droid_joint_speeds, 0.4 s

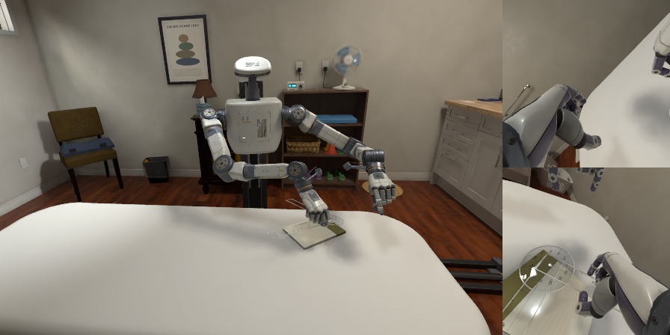R joints 59 -10 -67 64 28 -69 37, 591 200 67, 0 0 -100, 87 50 -1, 22, tips 16 22 107, 17 71 107, 6 45 63, -11 43 56, -22 42 51. L joints 26 57 -18 95 58 -40 -6, 650 401 151, 44 0 -90, -85 32 -42, 51, tips 15 -2 124, 15 -92 125, 6 -43 74, -10 -41 66, -21 -39 59. Torso joints 544. Base. Camera 1426 -85 649, -93 4 -37, 6 100 -4

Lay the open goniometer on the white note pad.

[0.15, -0.12, -0.34, -0.33, 0.19, 0.25, 0.23, 0.94, 0.000, 0.000, 0.000, 0.000, 0.000, 0.000, 0.000, 0.000, 0.000, 0.000, 0.000, 0.000, 0.000, 0.000, 0.000, 0.00, 0.00, 0.00, 0.00, 0.00, 0.00, 0.00, 0.47, 0.000, 0.000, 0.000, 0.000, 0.000, 0.000, 0.000, 0.000, 0.000, 0.000, 0.000, 0.000, 0.000, 0.000, 0.000, -0.002, 0.000, 0.000, 0.000]
